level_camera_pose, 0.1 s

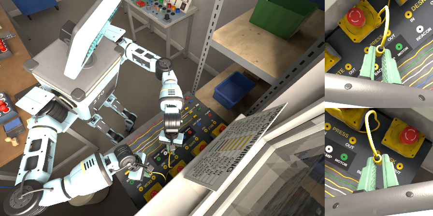R -80 792 89, 37 91 -19, -16 -14 -98, 12. L 33 786 195, 0 92 -39, -97 9 22, 13. Base. Camera 983, -1 87 50, 100 1 0
R480698272537591481484486402012 L508697299500592461403509522013 B500500500

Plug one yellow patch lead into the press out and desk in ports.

R485706269549585481476492403000 L506701287497586449401506516000
